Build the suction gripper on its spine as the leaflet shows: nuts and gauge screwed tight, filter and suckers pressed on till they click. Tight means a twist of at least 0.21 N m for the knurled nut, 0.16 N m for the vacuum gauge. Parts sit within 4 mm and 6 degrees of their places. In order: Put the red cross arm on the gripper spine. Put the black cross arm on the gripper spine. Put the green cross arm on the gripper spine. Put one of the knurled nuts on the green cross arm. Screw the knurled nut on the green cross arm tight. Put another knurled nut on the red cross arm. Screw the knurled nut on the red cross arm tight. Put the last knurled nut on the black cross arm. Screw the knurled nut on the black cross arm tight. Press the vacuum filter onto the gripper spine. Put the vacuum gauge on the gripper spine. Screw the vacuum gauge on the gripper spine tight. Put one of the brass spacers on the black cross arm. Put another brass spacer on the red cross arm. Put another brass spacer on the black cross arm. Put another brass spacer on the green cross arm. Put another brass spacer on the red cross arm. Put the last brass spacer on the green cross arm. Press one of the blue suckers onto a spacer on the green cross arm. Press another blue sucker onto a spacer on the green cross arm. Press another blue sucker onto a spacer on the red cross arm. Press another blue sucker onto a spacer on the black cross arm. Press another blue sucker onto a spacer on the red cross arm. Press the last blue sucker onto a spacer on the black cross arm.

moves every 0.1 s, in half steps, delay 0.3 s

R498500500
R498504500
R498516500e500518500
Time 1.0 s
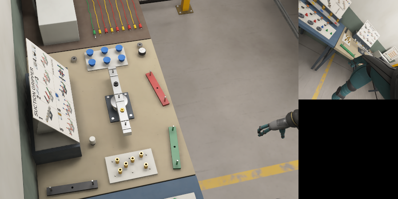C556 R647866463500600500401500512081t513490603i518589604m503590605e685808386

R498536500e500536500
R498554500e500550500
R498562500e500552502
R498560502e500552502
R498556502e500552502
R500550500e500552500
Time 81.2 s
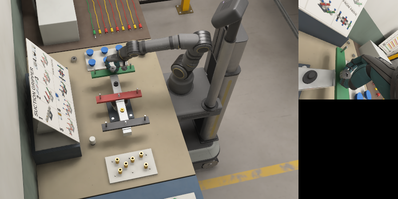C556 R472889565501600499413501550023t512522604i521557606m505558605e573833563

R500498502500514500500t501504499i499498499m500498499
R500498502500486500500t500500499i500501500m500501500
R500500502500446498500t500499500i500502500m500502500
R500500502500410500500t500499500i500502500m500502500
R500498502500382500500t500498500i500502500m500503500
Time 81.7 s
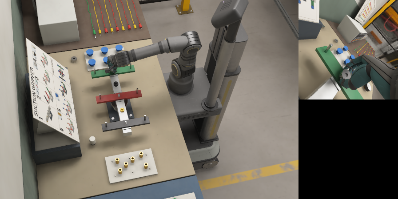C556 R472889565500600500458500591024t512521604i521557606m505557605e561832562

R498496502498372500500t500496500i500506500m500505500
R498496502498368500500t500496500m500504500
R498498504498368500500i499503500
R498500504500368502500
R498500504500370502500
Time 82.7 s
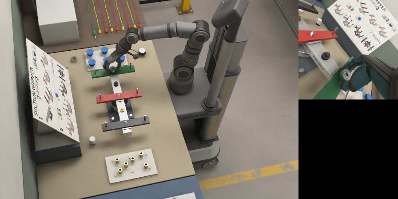C556 R472889566501600501416501446036t512515604i520564606m505564605e567830580

R498500500498368498500
R498500502500368498500
R500500502500368498500t500503500i500497500m500498500
R500500502500368498500t500505500i500494500m500495500
R500500502500372498500t500505500i500494500
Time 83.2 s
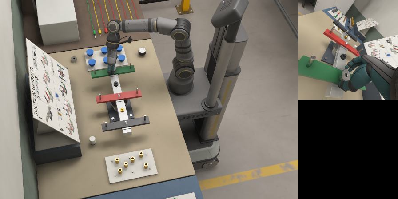C556 R471888565499600501489500401036t512515604i520564606m505564605e548831579

R500500502500408496500t500504500i500494500m500495500
R500500500500450498500t500504500i500494500m500495500
R500500500500484498500t500499500i500499499m500495500
Rt500502499i500497499m500499499
Rt500508498i499495498m500498498
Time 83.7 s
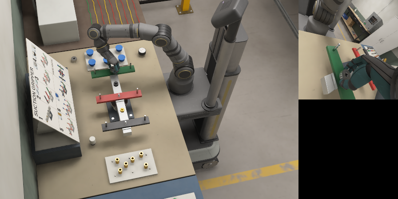C556 R471888566499600500573501432027t513520604i520559606m505559605e528839577

R500500502500506500500t500510498i499495499
R500498502500540500500
R500498502500582500500
R500498500500616500500m500497499
R500498500500630500500t502508498i499495499
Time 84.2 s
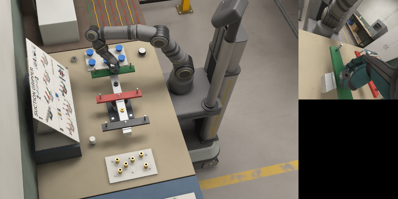C556 R471889565500600500578500437024t513520604i520557605m505557605e527840577

R500498500500634500500t502509498i499494499m500496499
R500498500500634500500t502510498
R500498502500634500500t502511498m500495499
R500498502500632502500i499493498
R500500502500632502500
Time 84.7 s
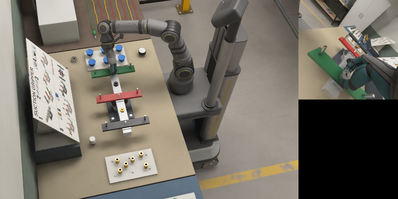C556 R472889566500600501511501401024t512521604i520557605m505557605e542833579

R500500502500632502500
R498500502500634502500e586510472
R498498500502634502500
R498500500502634500500
R498500500502632500500
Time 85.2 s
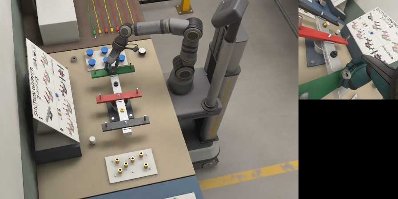C556 R472889566501600500417501445023t512522604i520557605m505558605e570830579

R498500502502634500500
R498500502504634500500
R498502502504634500500e429496471
R500502502504630500500
R500498502502598502500
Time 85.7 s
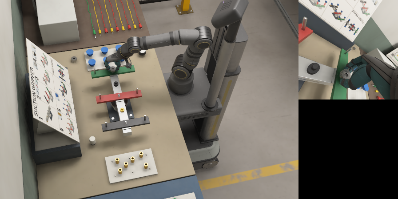C556 R472889565501600499405501530023t512522604i520557605m505558605e574832568

R500496502502558502500t502508498i499494499m500496499
R500498502500516500500t501503500i500498500m500499500
R500500502500488498500t499500500i500501500m500501500
R500500502500446498500t500499500i500501500m500501500
R498500502500408500500t500499500i500502500m500502500
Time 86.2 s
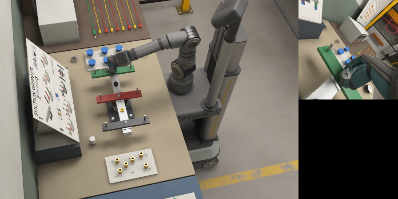C556 R472889565500600500457500590023t513521604i520557605m505557605e559831569

R498496502500382500500t500498500i500502500m500503500
R498494502498372502500t500495500i500505500m500505500
R498496502498368502500m500504500
R498498502498368502500t500497500i499503500
R498500504500368502500
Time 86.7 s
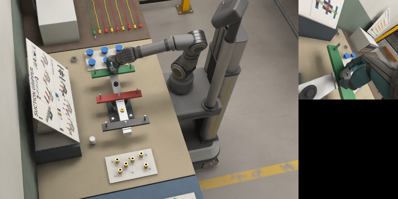C556 R472889565501600500418501557029t513519605i521560606m505560605e573832565

R498502504500368500500
R496502502500368500500
R496500500500368500500
R496500500498368500500
R498500500498366500500
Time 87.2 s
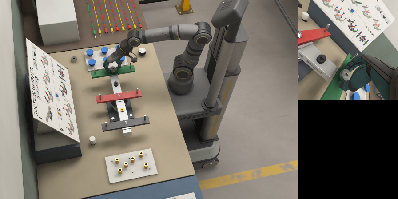C556 R472889566500600500404501472036t513515605i520564606m505564605e573831577

R498500500498366500500
R498500500498366498500
R500500500500366498500
R500502500500366498500t500503500i500497500m500498500
R500502502500368498500t500506500i500494500m500495500
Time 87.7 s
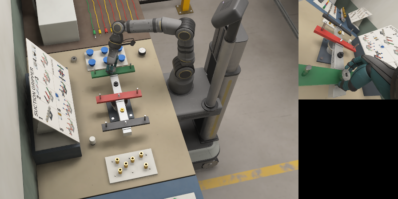C556 R472889566499600501469501405036t513515605i520564606m505564605e553831580

R500502502500372496500t500506500i500494500
R500500502500408496500t500505500i500493500m501495500
R500500500500450498500t500500499i500493500m501495500
Ri500498499m500495500
Rt500504499i500496498m500499499
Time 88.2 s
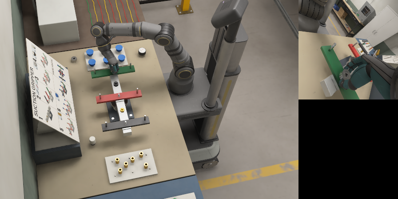C556 R471889566499600500569501428027t513520605i520559606m505559605e528839576

Rt501510498i499495498m500498498
R498500502500506498500t501512498i499494499
R500498502500540500500m500497499
R500498502500582500500t501510498
R500498500500616500500i499493498m500496499
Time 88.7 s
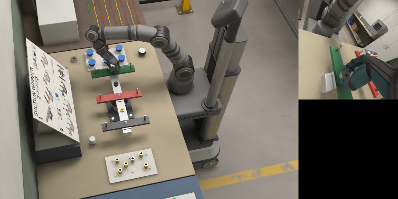C556 R472889565500600500578500437024t513520604i520557605m505557605e527840576

R500498500500630500500
R500498500500634500500t502511498i499492498m500495499
R500498502500634500500t502513497m499495498
R500498502500634500500
R500500502500634500500
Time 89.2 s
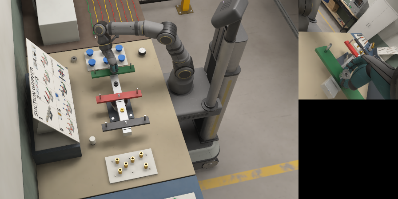C556 R471889566500600501531501405024t512521604i521557606m506557605e537835578

R500500500500634502500
R500500500500632502500
R500498500500632502500
R498498502500632502500e563508455
R498498500502632502500
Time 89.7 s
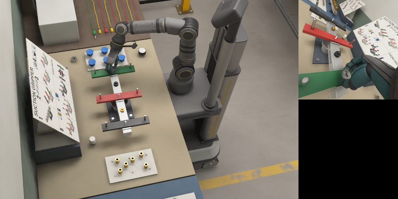C556 R472889566501600501436501423023t512522604i521557606m505557605e562830581

R498500500502634500500
R498500500502634500500t503511497i498491497
R498500502504634500500
R498500502504634500500
R500500502504630500500
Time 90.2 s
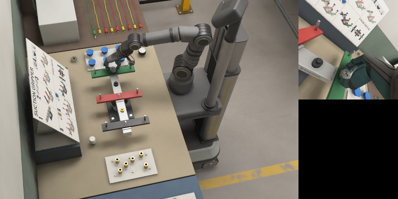C556 R472889565501600499401501511023t512522604i521557606m505558605e575832572

R498498502502598502500
R498496502502558502500t501509498i498493499m500496499
R500496502502516500500t500504500i499497500m500499500
R500498502502488500500t500501500i500501500m500501500
R500502500500446498500t500499500i501501500m500502500
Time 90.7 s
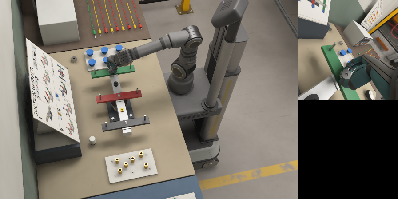C556 R471889565500600499454501589023t513521604i521557605m505557604e558830571

R500500502500408498500i500502500m500502500
R500498502500382500500t500498500i500502500m500503500
R498494502498372502500t500496500i500504500m500504500
R498496502498368502500i500504499m500503500
R498498502498368502500m500501500
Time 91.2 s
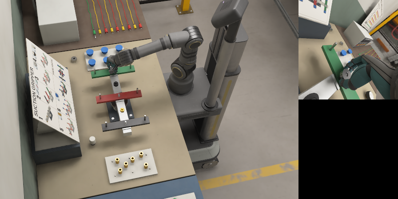C556 R472890565501600500436501577027t513520605i521559606m505559605e565831567

R498500502500368502500m500501500
R498500502500368500500
R496500502500368500500m501501500
R496502502498368500500t499499500
R496500500498366500500
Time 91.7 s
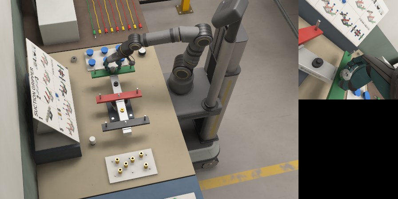C556 R472889565501600500400501492035t513516605i521564605m505562605e575831575

R498500498498366500500i499500501
R498500498498366500500
R498500500498366498500
R498502500500366498500
R500502500500366496500t500503500i500497500m500498501
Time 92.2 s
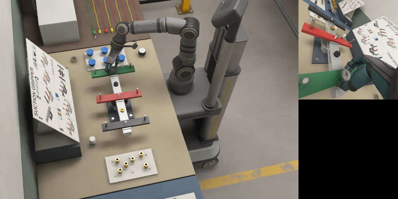C556 R472889566499600501460501408036t513515605i520564605m506563605e553830580

R502502500500366496500t500505500i500494500m500496501
R500500500500372496500t500505500i500494499m500495500
R500500500500408498500t500505500i500493500m500494500
R500500500500450498500t500504500i500494500m500494500
Rt500499500i500499500m500497500
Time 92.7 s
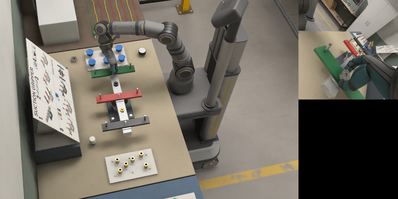C556 R471889566499600500546501411032t513517605i520561606m506562606e534836577

Rt500505499i500497499m500499499
Rt501510497i499496498m500497498
R500500502500506500500t501514497i499494498m500495498
R500500502500540500500t502518495i499491497m499492497
R500500502500580500500t502518495
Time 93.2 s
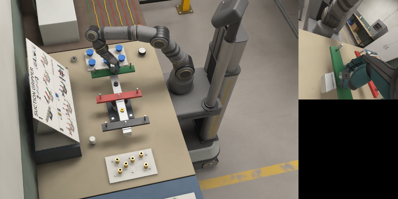C556 R472889565500600500578500438025t513520605i520557606m506557606e527840575

R500500502500612500500t503519495i499490498m499491497
R500498502500626500500t503522493i498489497m500490496
R500498502500630500500t504524492i498487497m500489496
R500500500500632500500t504526490i498486495m500488495
R500500502500632500500
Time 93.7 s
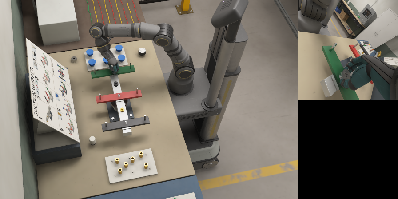C556 R471889566500600501551500414023t512521604i520557605m505556605e533836577

R500500500500630500500
R500500502500630500500
R500500500500630502500
R500500500500630502500
R500500500500628502500e571510467
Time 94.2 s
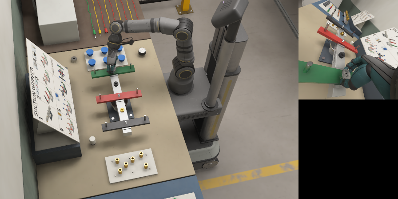C556 R471889566501600501457501410022t512522604i520557605m505556605e556830580

R500498500500610502500
R500500500500588502500
R498500500502572502500
R498500502502566502500t506525491m499487495
R498498502502564500500
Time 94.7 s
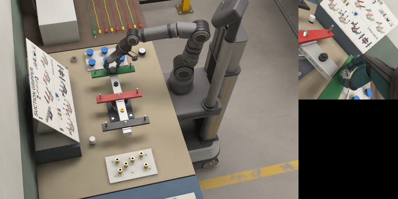C556 R472889566501600500402501481022t511522604i520557605m506557605e574831577

R498498502500562500500
R498500502500562500500
R500500502500562500500t508526491
R500498502500552502500
R498498500500538500500
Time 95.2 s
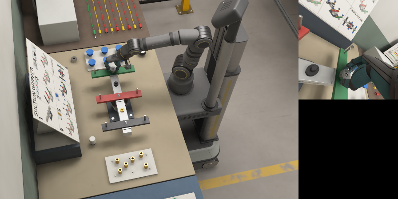C556 R472889565501600500405501530022t510522604i520556605m505557605e574832570

R498498500500526500500t511526490i497486496
R498500502500522500500
R500500502500522500500
R500500502500522500500
R500500502500522500500
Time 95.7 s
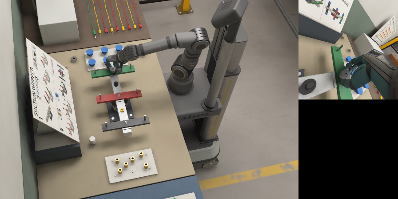C556 R471889565500600500422500562021t510522604i521556605m505556605e570831567

R500500504500522500500
R500500502500498500500
hold
hold
Rt510526490
